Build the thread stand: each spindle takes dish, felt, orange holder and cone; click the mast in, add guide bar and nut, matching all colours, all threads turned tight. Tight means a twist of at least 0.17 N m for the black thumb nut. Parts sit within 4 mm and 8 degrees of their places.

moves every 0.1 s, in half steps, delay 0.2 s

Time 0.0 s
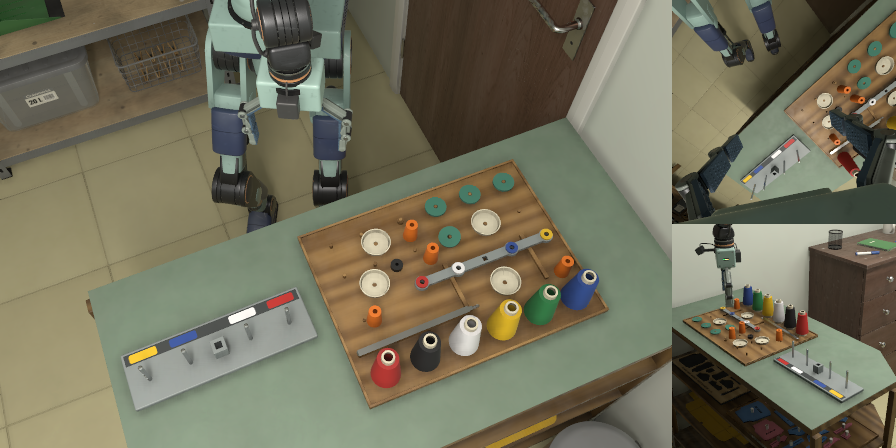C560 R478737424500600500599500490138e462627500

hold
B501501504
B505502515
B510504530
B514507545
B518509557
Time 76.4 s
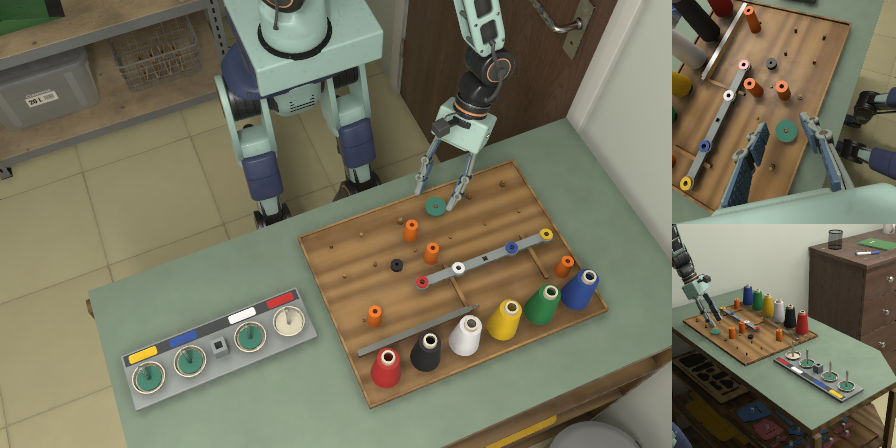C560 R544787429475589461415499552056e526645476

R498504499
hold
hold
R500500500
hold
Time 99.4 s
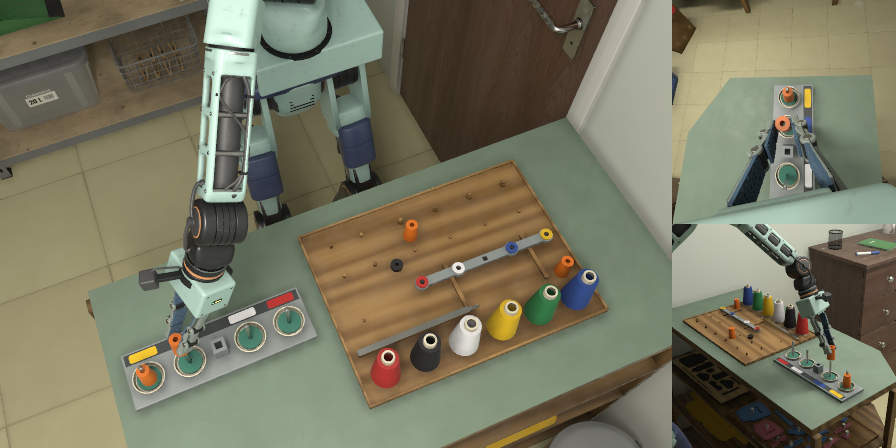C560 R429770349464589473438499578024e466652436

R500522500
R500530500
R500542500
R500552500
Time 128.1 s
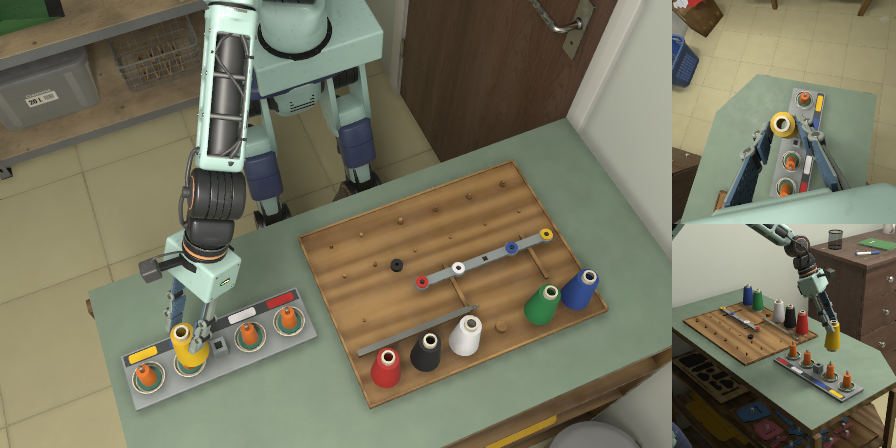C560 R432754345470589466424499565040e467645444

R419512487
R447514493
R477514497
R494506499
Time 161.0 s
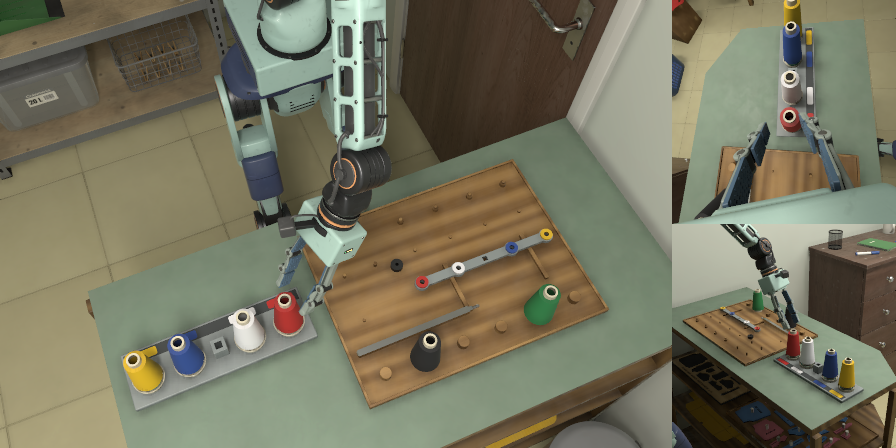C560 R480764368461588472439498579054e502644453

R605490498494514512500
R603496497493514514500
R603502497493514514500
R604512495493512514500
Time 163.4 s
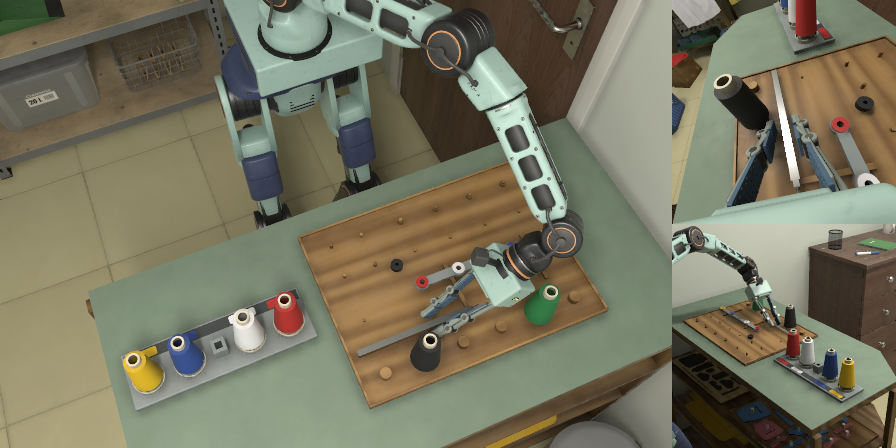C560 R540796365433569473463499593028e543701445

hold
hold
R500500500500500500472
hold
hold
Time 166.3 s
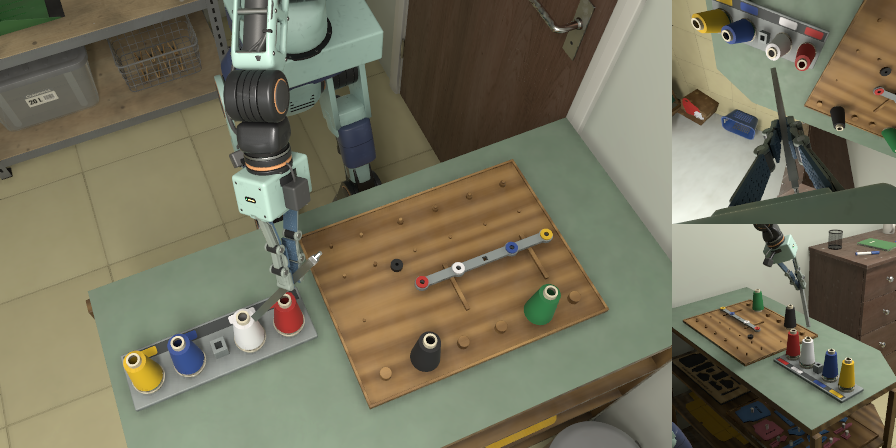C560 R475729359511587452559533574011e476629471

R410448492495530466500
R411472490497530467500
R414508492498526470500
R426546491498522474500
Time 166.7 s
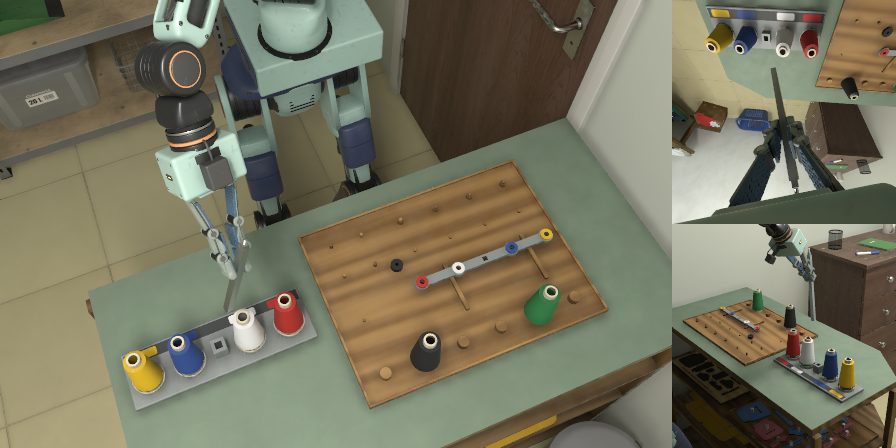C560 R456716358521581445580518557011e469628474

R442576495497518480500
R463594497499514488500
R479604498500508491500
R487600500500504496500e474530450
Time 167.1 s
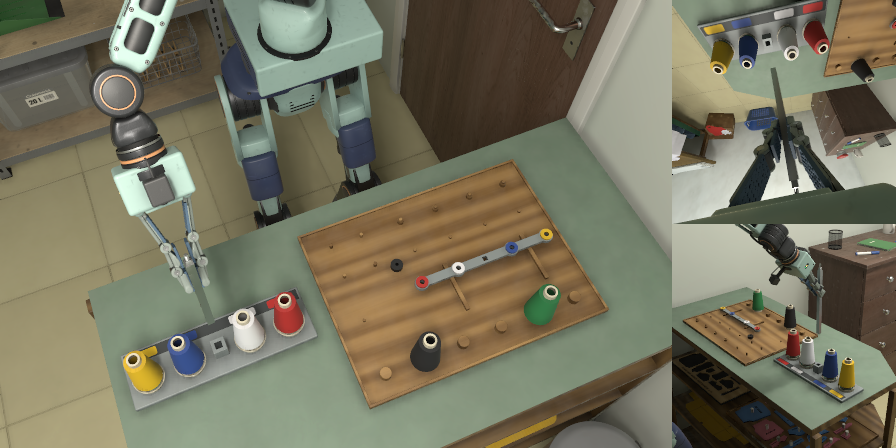C560 R442728356527576440590503544011e461632467

R493590501
R499570502502502501500
R499542502
R499520502
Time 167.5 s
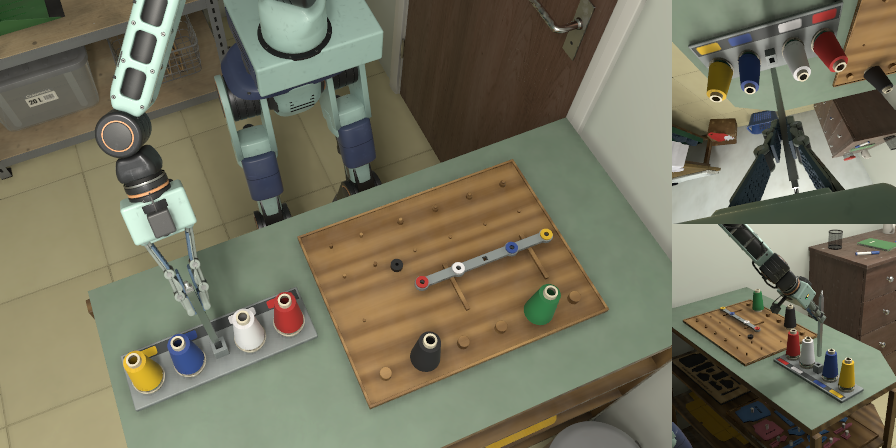C560 R439749356527575440591500542011e455638457

hold
hold
hold
R502500501498500499500
hold
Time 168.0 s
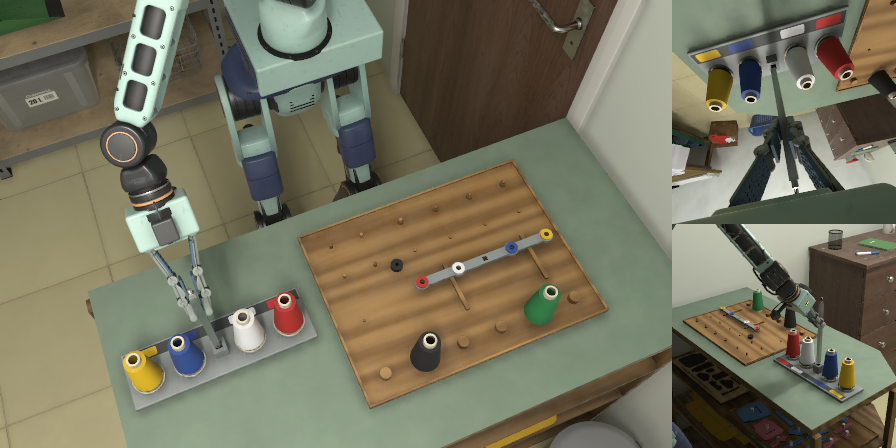C560 R439753356527575440591500541011e453640454

hold
hold
R500508500
R500516500500498500500
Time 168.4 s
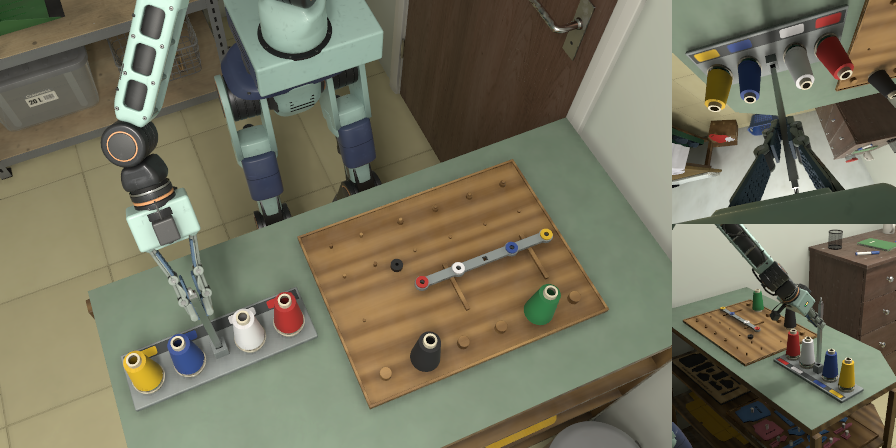C560 R439753356527575440591500541011e453640454

R500518500
R500514500
hold
hold
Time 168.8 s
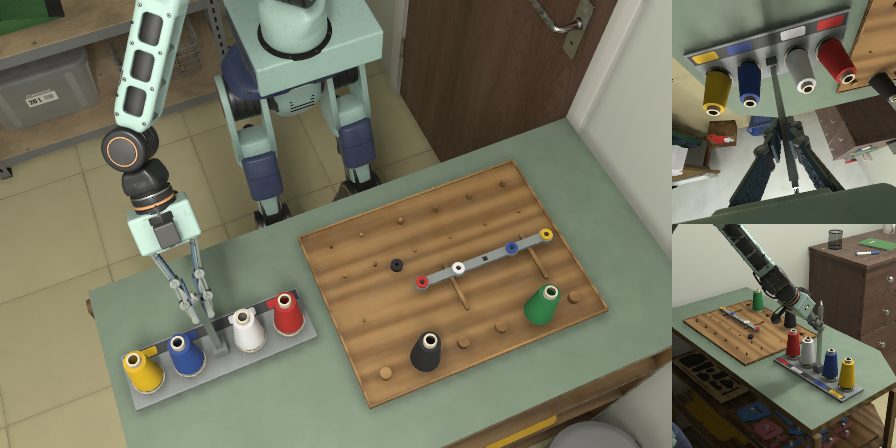C560 R439756356528575440591500542011e452641453

hold
R500512500
R500524500
R500526500
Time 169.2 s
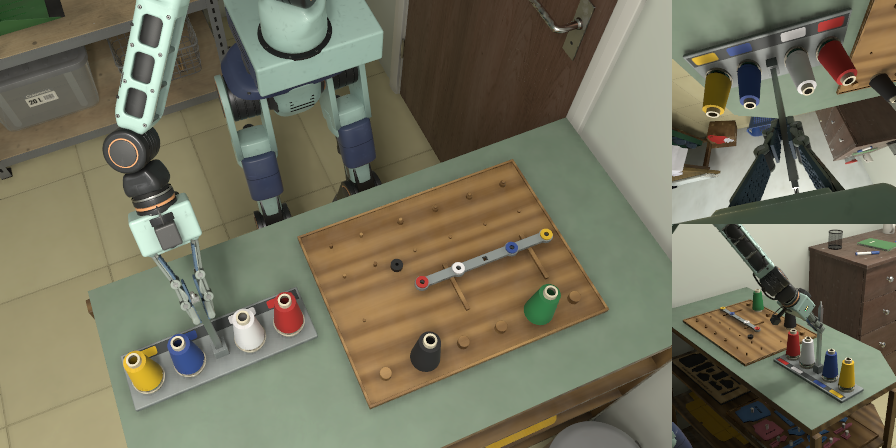C560 R440757356527575440591500542011e452642453

R500520500
R500512500
hold
hold
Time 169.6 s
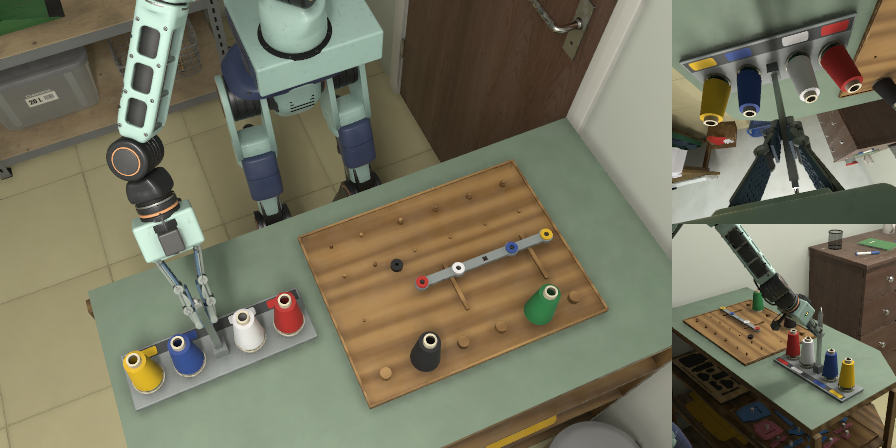C560 R440762356528575440591500542011e450644450

hold
R500498500500500500517
hold
hold
hold
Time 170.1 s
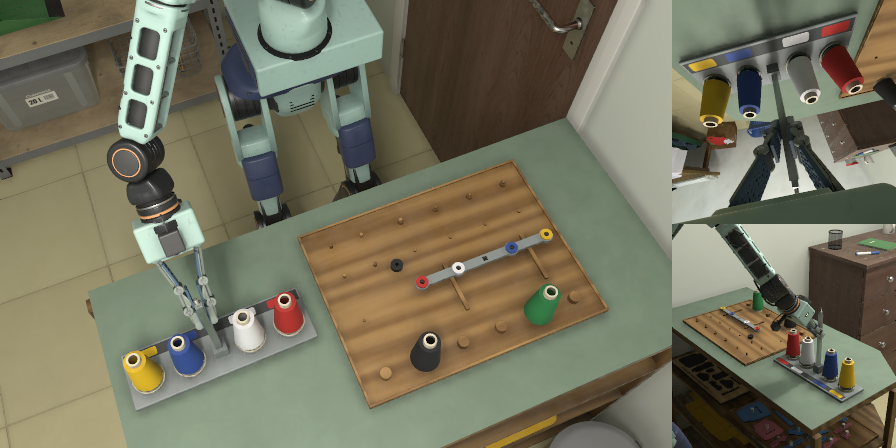C560 R440762356527575440591500542014e450644450

R500496500506500501500
R501486498513500505500
R505474496522500509500
R505464496533502515500
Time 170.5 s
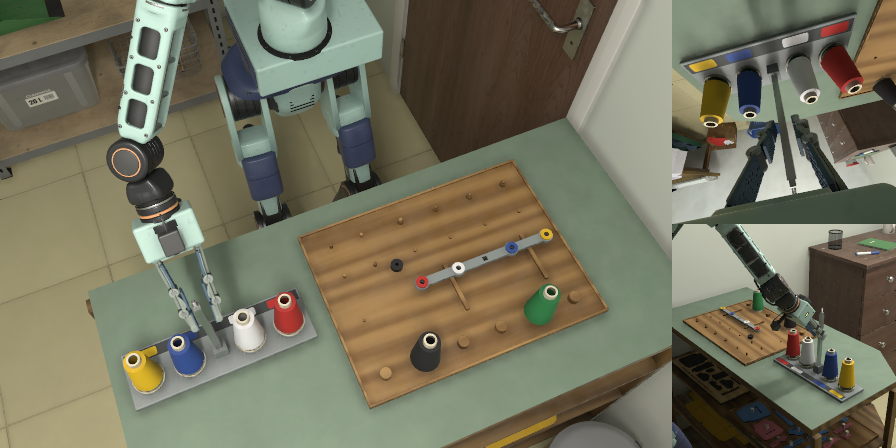C560 R439761356527576441591500542028e451644450

R503458495538502518500
R501456494540502518500
R501456494540502518500
R501456494540502518500
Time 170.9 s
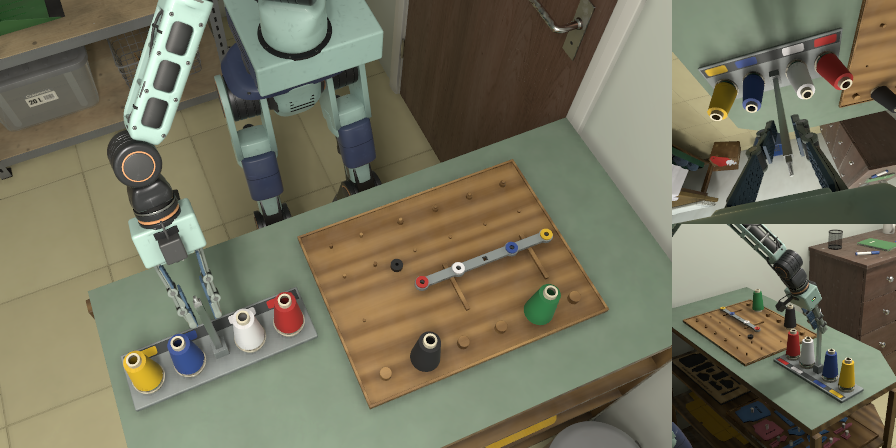C560 R440755355521587456591499541028e463643448

R503458495538502518500
R502464496535502516500
R502474496526500511500
R501484498517500506500
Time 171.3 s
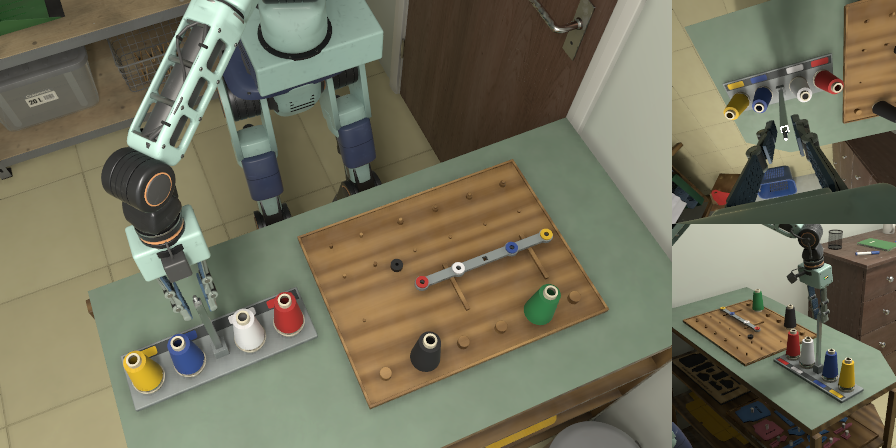C560 R440744354506599487592500540028e472649439

R502492501508500502500
hold
hold
R500502500500500500500
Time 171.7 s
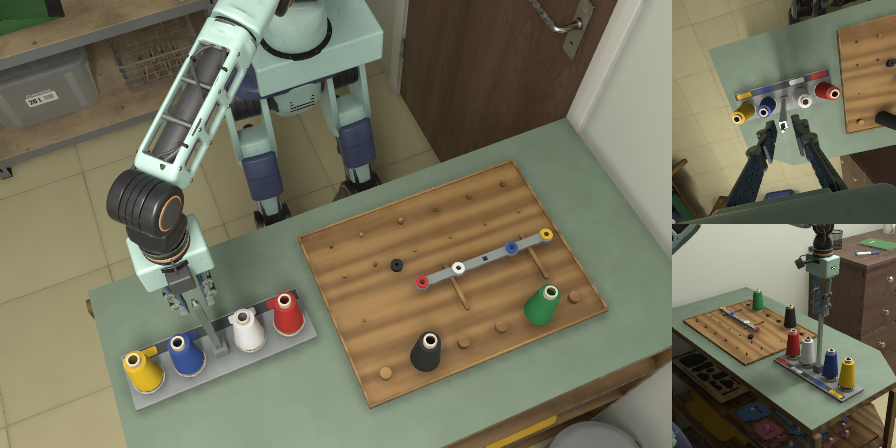C560 R440740354500600500592500540028e474655434

hold
hold
hold
hold
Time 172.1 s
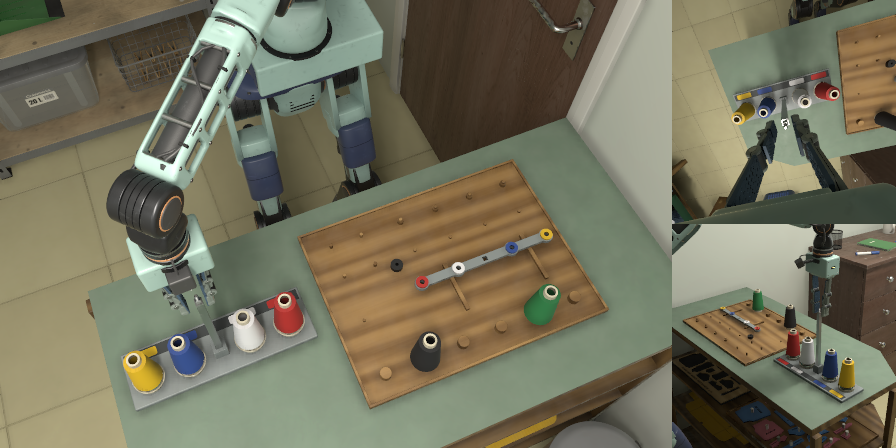C560 R440740354500600501592500540028e474655434

hold
hold
R500500500500500500472
hold
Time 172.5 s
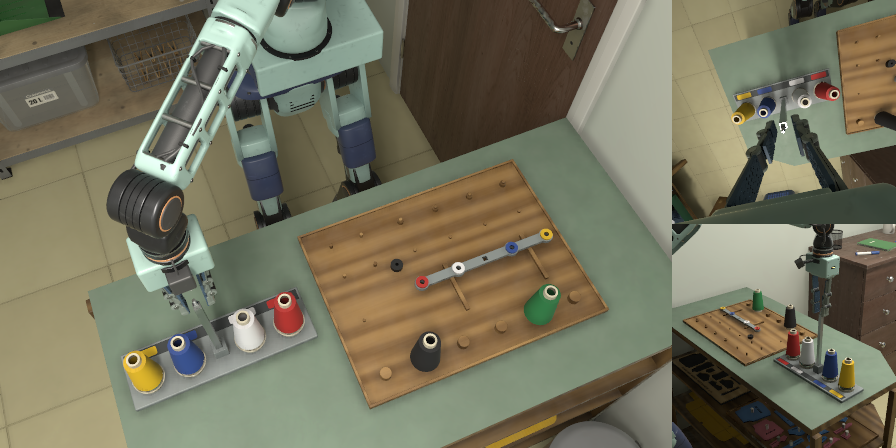C560 R440740354500600501592500540028e474655434

hold
hold
hold
hold
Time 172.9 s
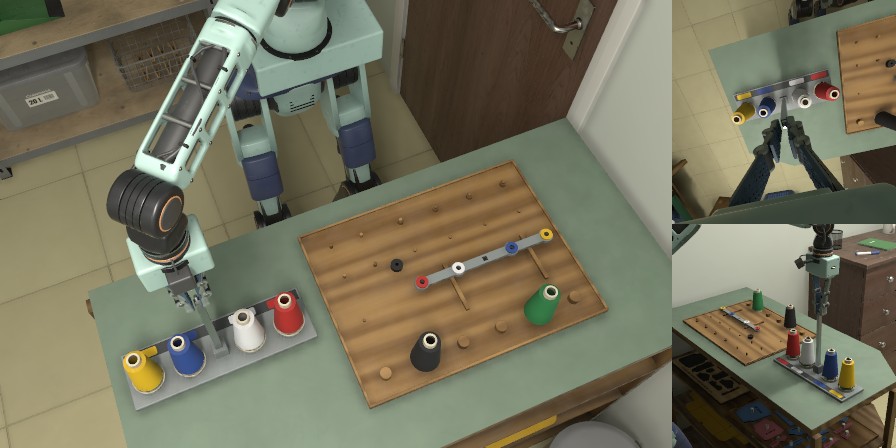C560 R440740354500600501592500540012e474655434

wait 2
R500502500
R500508500
R501516498
R501526498
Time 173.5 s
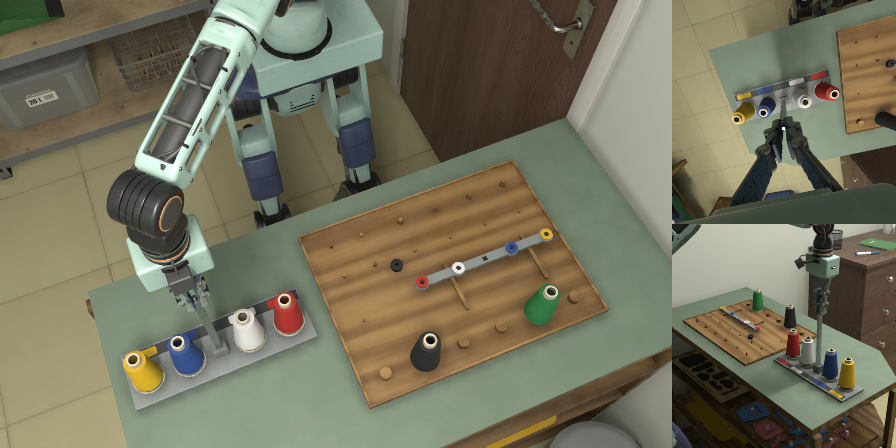C560 R440740354500600500592500540007e474655434

R500536500
R500544500503500499500
R500542500
hold
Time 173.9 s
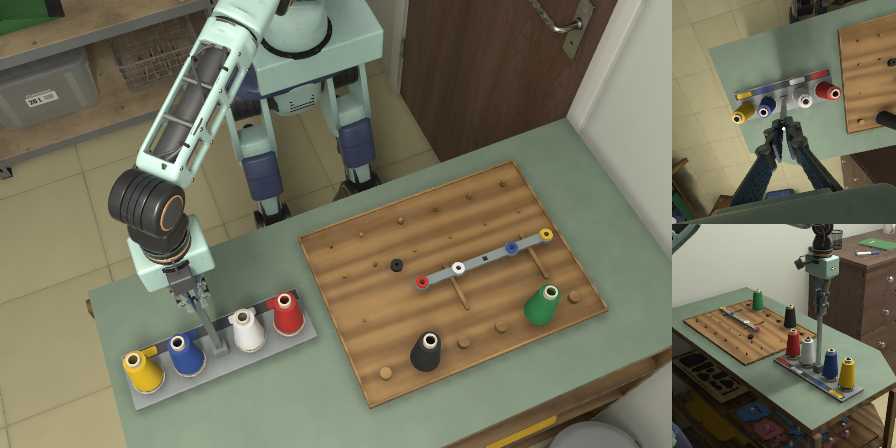C560 R440741354499600499592501540008e474655433

R499540502
hold
hold
R499528502
R499516502
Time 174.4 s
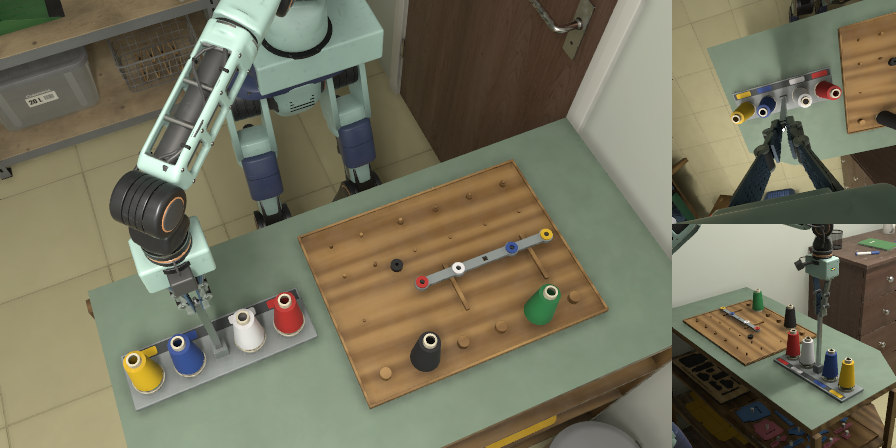C560 R440741353499600499592501539010e474656433

R499504502
R499496502
R499494502
hold
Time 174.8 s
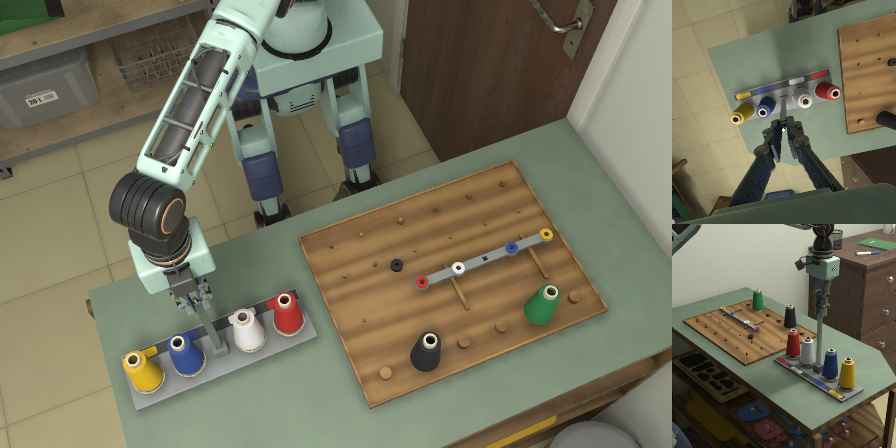C560 R440741353500600500592500540010e474656433

hold
R499494502500500500513
hold
R499494502
hold
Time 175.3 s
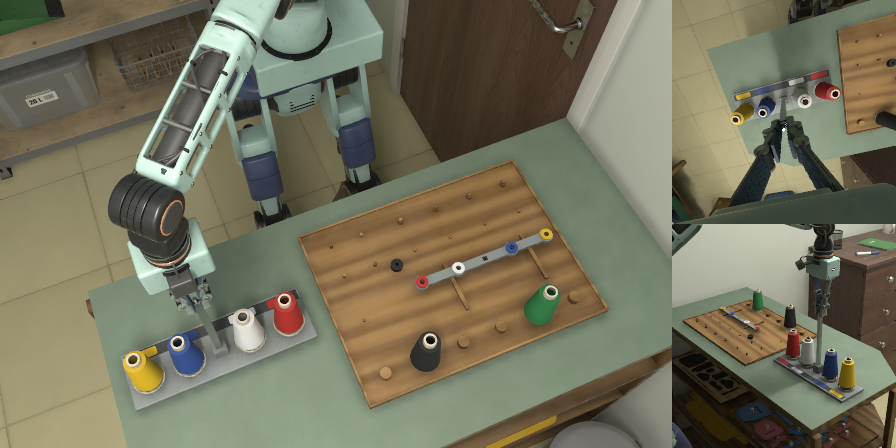C560 R440741353500600501592500539012e473656433

R500488500
R502464501e505496503
R513444505501506498500
R535440511502512496500
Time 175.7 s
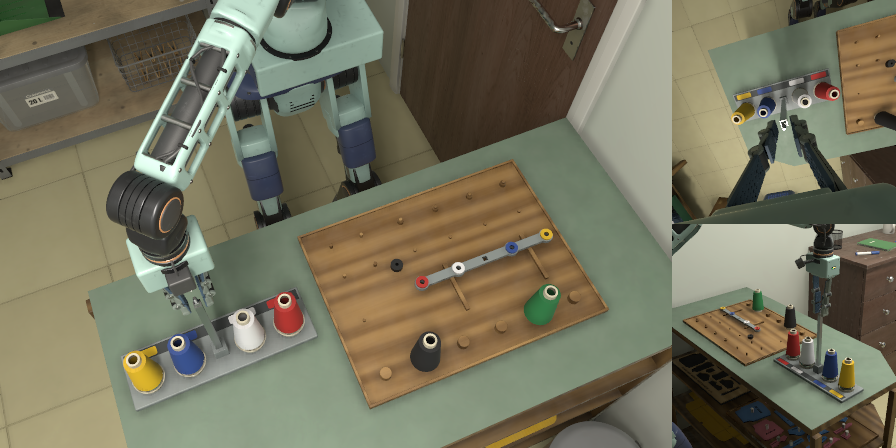C560 R440739353500600501592500539024e473655433

R555458520502520496500
R577488529503528495500
R593518533505534494500
R597536534506534492500
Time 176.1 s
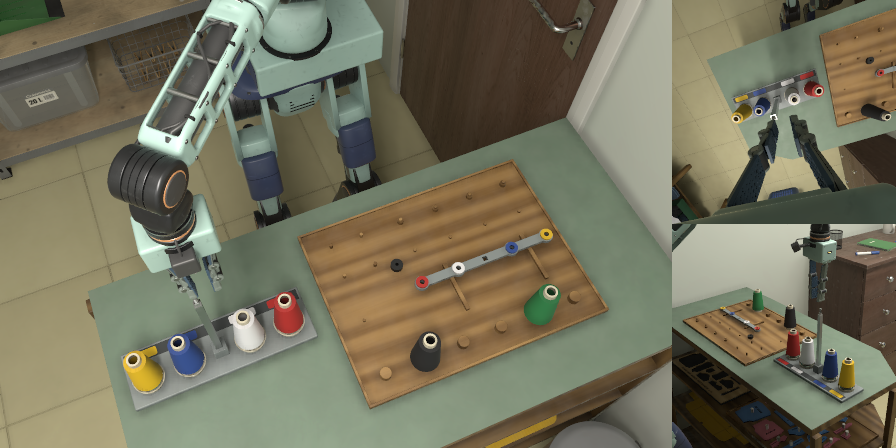C560 R447728356502600501595498531024e477651437

R595546534506534492500
R593548534506534492500
R593550534508534493500e543496518
R592548532508534493500e544498516
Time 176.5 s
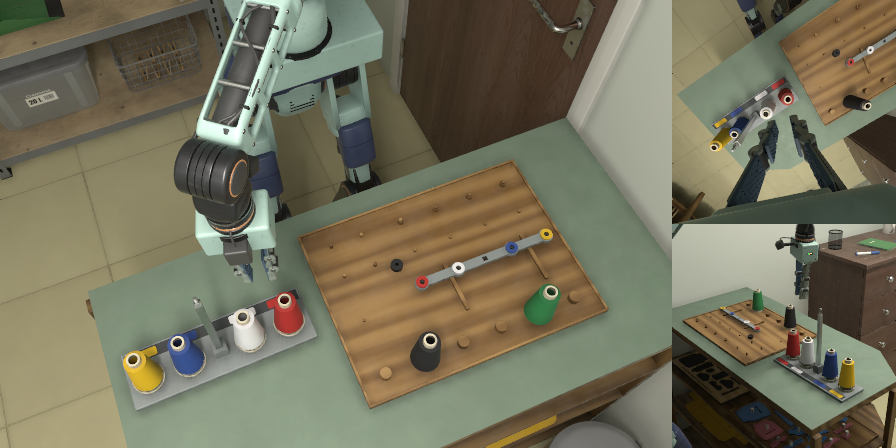C560 R467734363507600504600493506024e486646443

R592548532508534493500
R593548533508534493500
R593548534507532495500
R593548533507532495500
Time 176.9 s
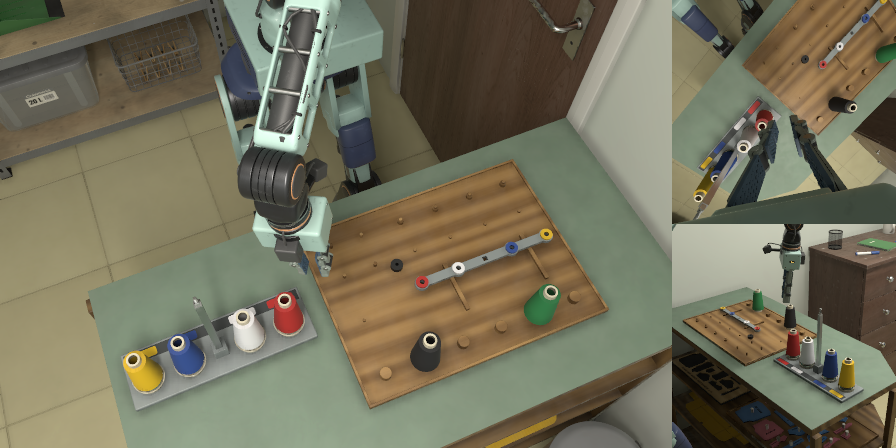C560 R487745370513599506597488480024e495645447

R592548532510534494500
R591550533510534494500
R591550533510532494500e542516506
R593548534512532495500
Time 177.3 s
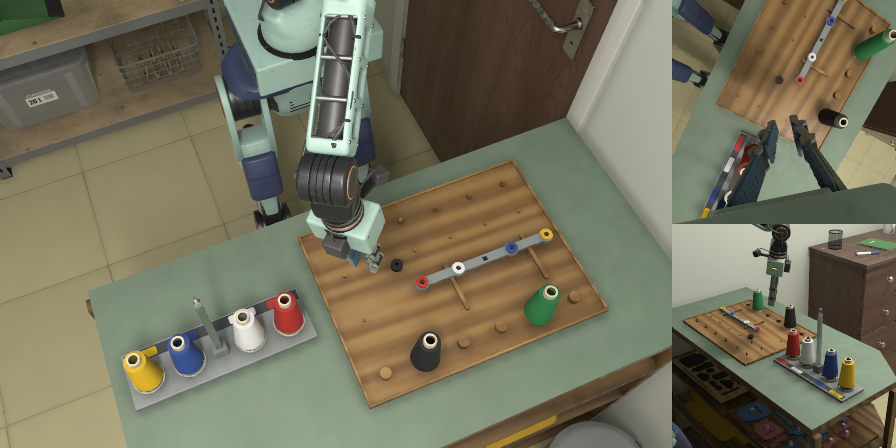C560 R508756377519598508588487455024e502646449

R592548532511532497500
R592548532512532495500
R592546532512532495500
R593548534512532495500
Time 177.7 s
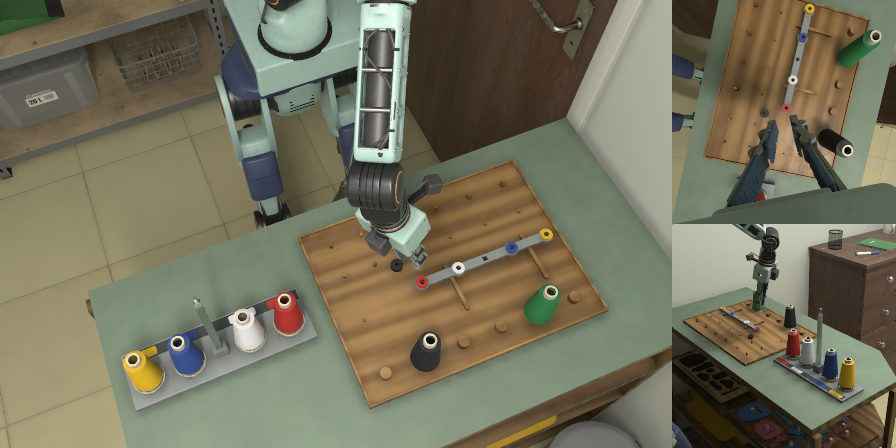C560 R528767385524596511574489434024e512650451

R591548533512532495500
R593550534513532496500
R585548531513530497500e543534504
R575544525511526497500e540532505
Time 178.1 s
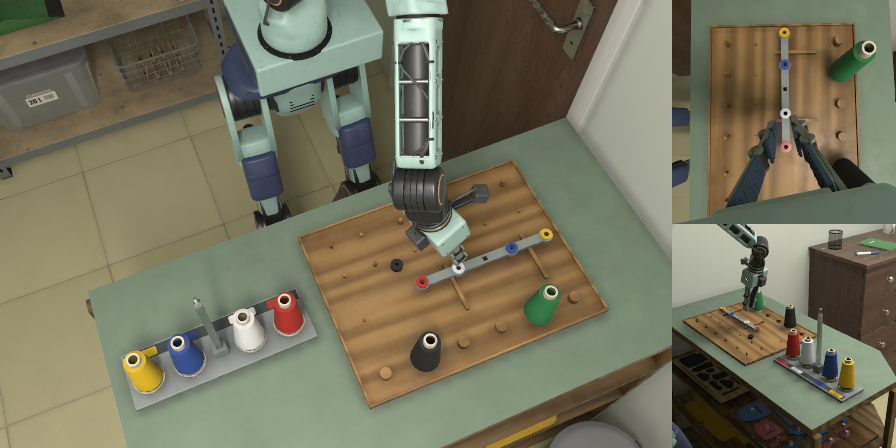C560 R548777392530595513555494417024e520655451

R553538519506518497500e527526500
R525530508504510497500
R506520501
hold
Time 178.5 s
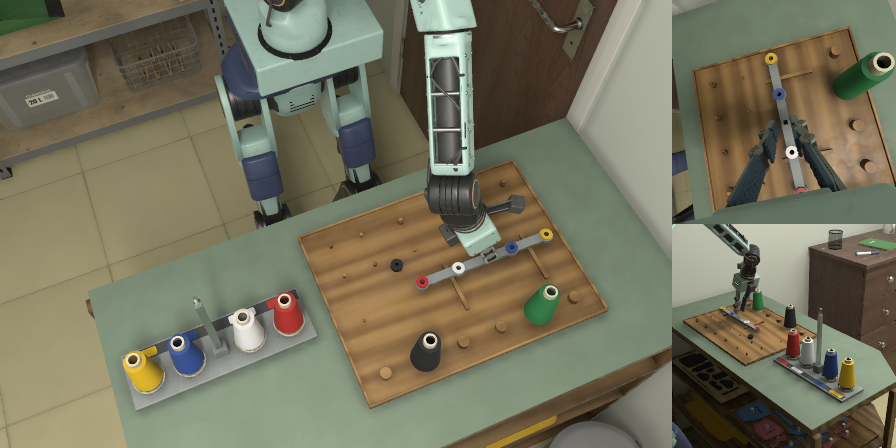C560 R564787398534593514539500408024e528662451

hold
hold
hold
hold
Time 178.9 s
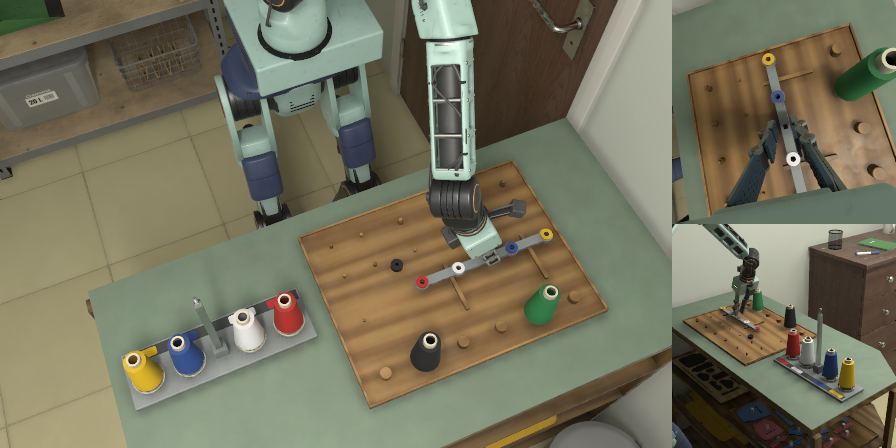C560 R564789398535593514537500407024e528664451

R499516502500500500508
R499530502
R500532500
R501524498
R500514500
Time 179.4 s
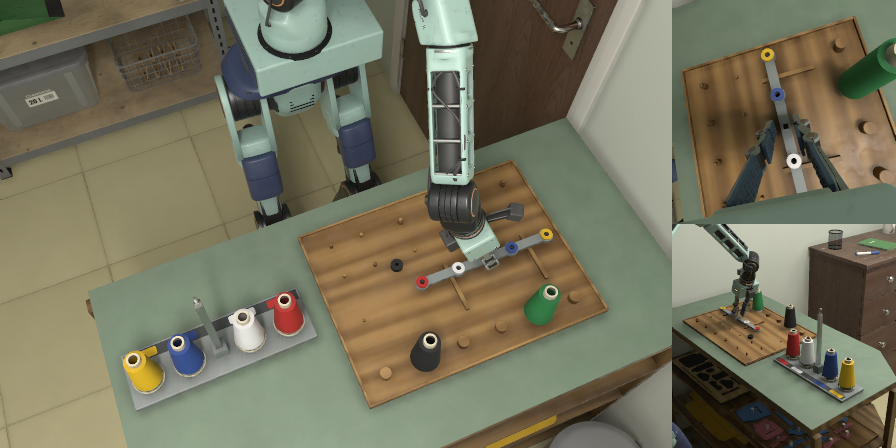C560 R564793398535593515537501407030e529665449

hold
hold
R500498500499500502468
hold
hold
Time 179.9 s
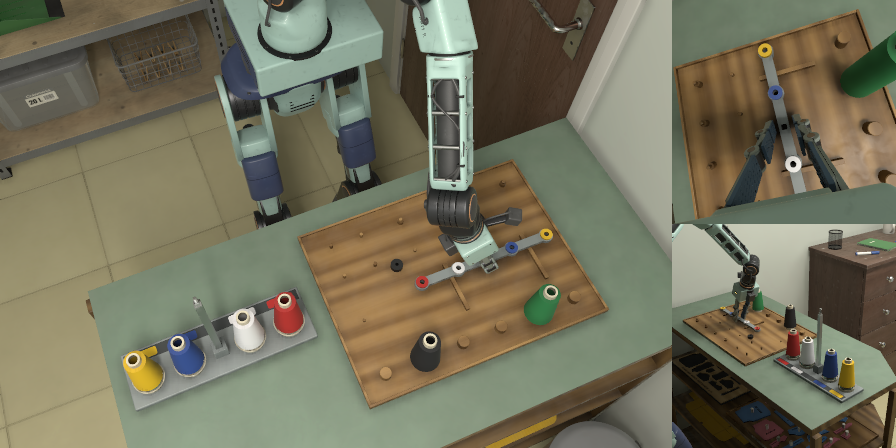C560 R564796398535593514537500407032e529668448

hold
hold
hold
R500496500500498500500
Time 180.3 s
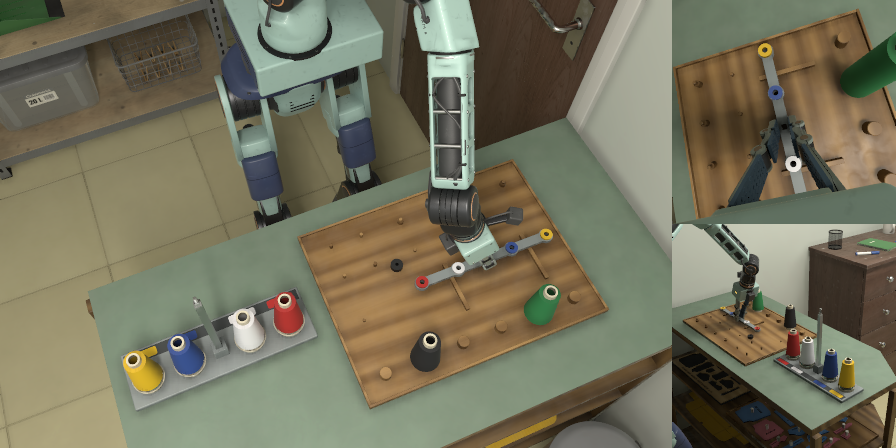C560 R564796398534593514537500407017e530667448

R496480500498496499500
R487460495496492500500
R462448487489474503500
R439448479482456504500
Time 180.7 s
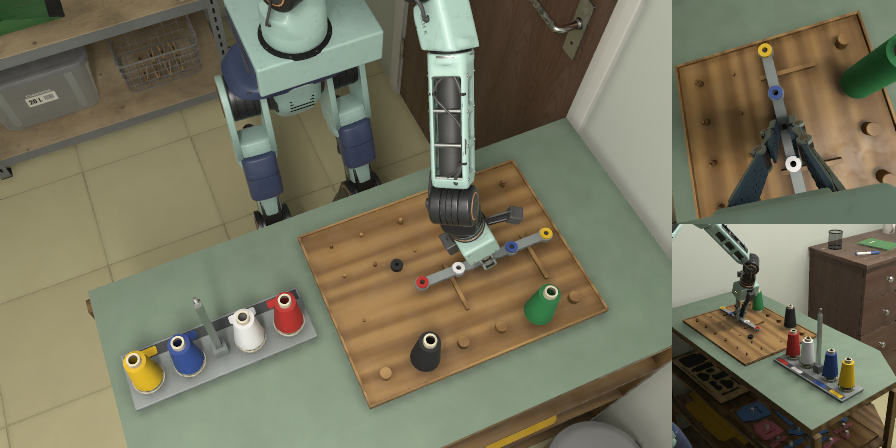C560 R564794398534593514539500408017e529666449

R423448471479448505500
R418450471478446507500
R418450471480444508500
R420452472482442509500e471472508
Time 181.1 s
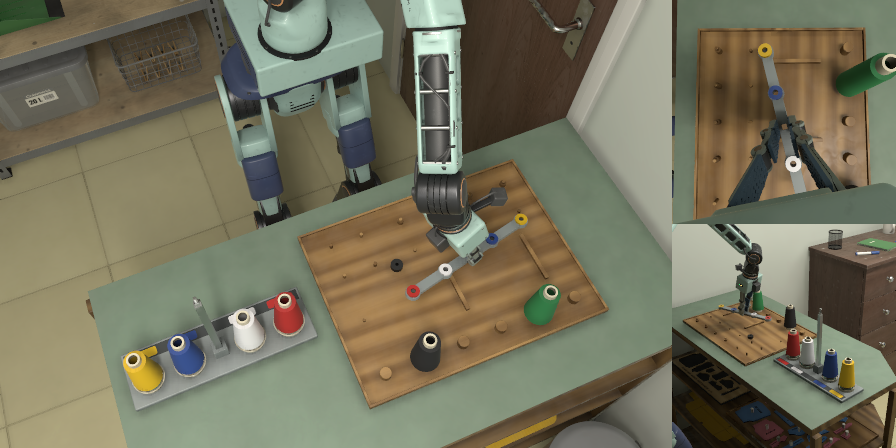C560 R555785395529595512559492419017e523658451

R417452468482440509500e472474506
R418452471484442510500
R418450471486442511500
R418450471486440511500
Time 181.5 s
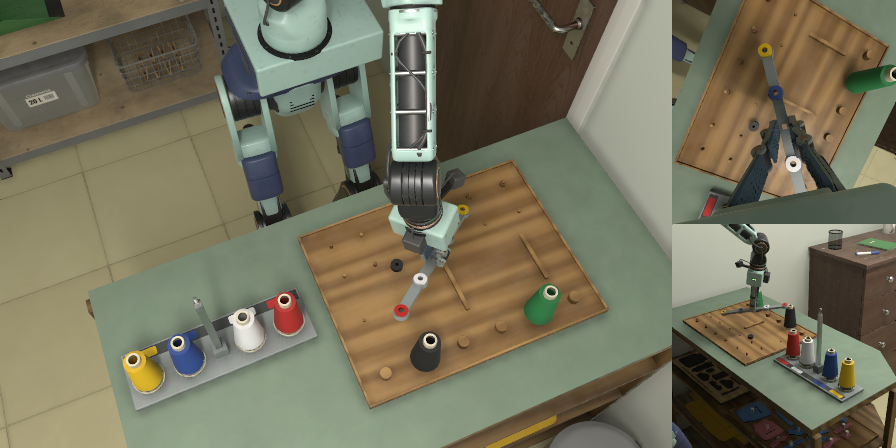C560 R535773387519598508590486459017e516651452

R421452470487442511500
R421452470489442512500
R418452471491440513500
R418450471493440514500
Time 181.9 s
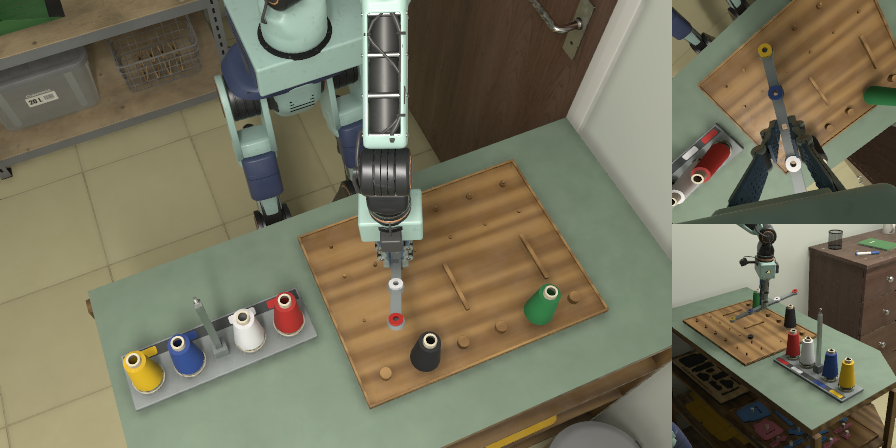C560 R517762381509600503600491503017e508646454

R420450472494442515500
R421452470494442515500
R419450469497440514500
R418450471499440515500
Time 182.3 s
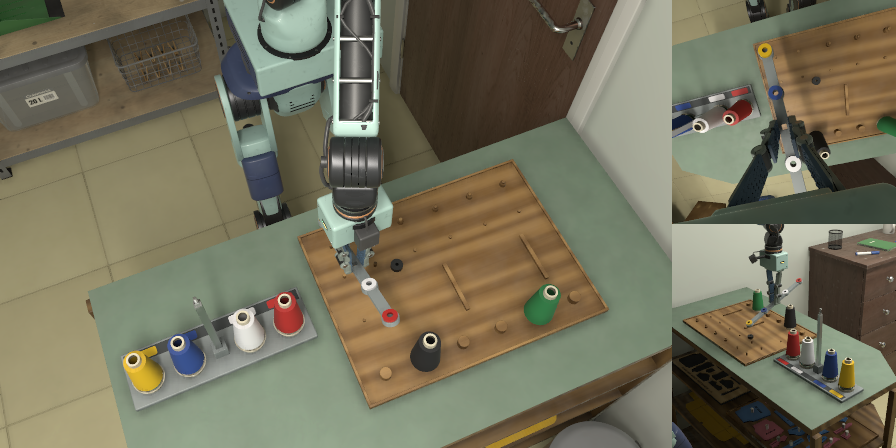C560 R501752376500600500591500541017e500642454

R420452472501442516500e478496500
R421450470500442518500e480496499
R419450469502442519500e477496497
R418450471504442518500
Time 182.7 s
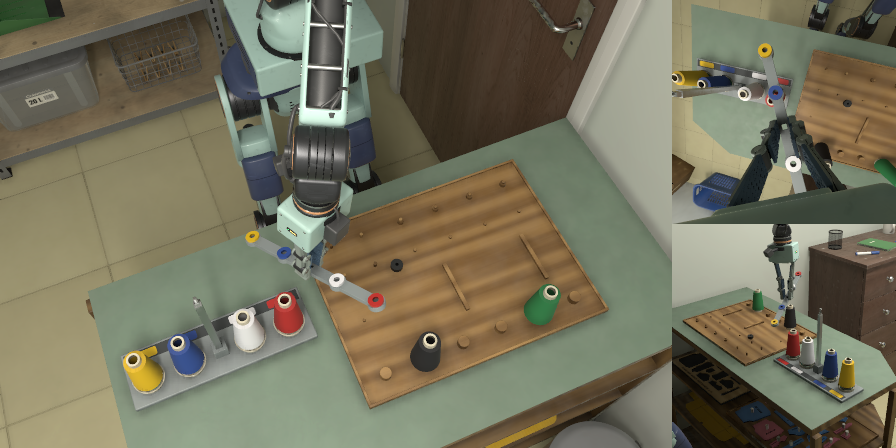C560 R484742369490599496563510577017e494640454

R418452471506440519500
R418452471508442520500
R419452469510442521500
R421456470510444521500
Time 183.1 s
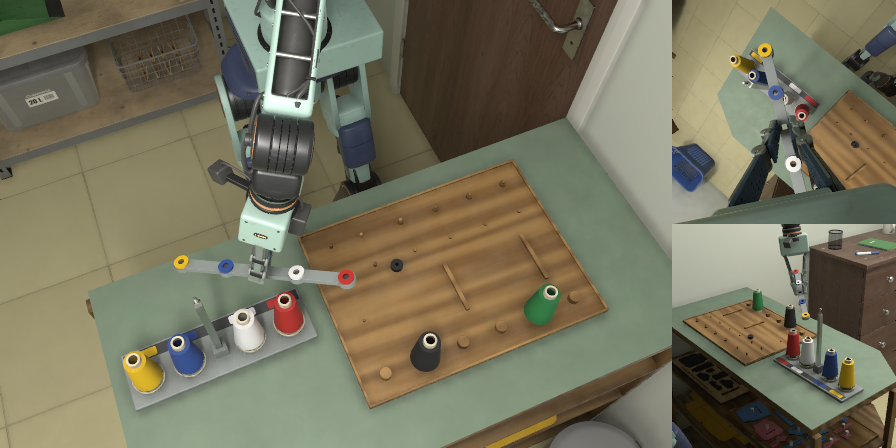C560 R464730362478597491517513598017e488639453

R430480475509450518500
R441506479508458515500
R461538484505472512500
R480556492503484508500
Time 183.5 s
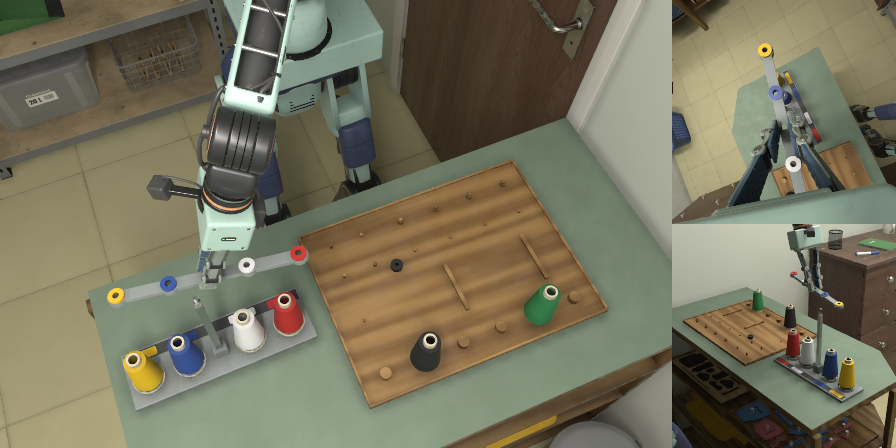C560 R447722356469594487475505597017e482640450

R492552498
R497530501
R500512500500500500500
hold
